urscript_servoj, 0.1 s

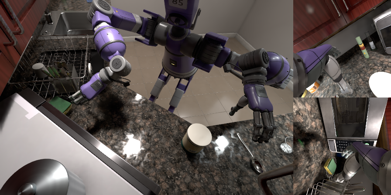R joints 148 23 -120 98 -123 87 -132, 614 -178 153, 14 -75 -64, 98 18 0, 74, tips 15 2 124, 21 91 125, 4 92 125, -13 92 121. L joints 136 95 -72 134 57 -88 65, 437 417 252, 39 16 -91, -76 -50 -41, 96, tips 15 21 118, 21 -114 119, 4 -116 120, -12 -116 117. Torso joints 391. Camera 826 252 667, -55 -30 -78, -55 83 7
servoj([2.5902, 0.4084, -2.1007, 1.7147, -2.1456, 1.5186, -2.3046]) # right
rq_move(57) # right
set_thumb([0.015, 0.002, 0.124]) # right
set_index([0.021, 0.091, 0.125]) # right
set_middle([0.004, 0.092, 0.125]) # right
set_ring([-0.013, 0.092, 0.121]) # right
servoj([2.3740, 1.6596, -1.2644, 2.3359, 0.9939, -1.5353, 1.1312]) # left
rq_move(0) # left
set_thumb([0.015, 0.021, 0.118]) # left
set_index([0.021, -0.114, 0.119]) # left
set_middle([0.004, -0.116, 0.120]) # left
set_ring([-0.012, -0.116, 0.117]) # left
set_torso([0.391])

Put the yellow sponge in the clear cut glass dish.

halt
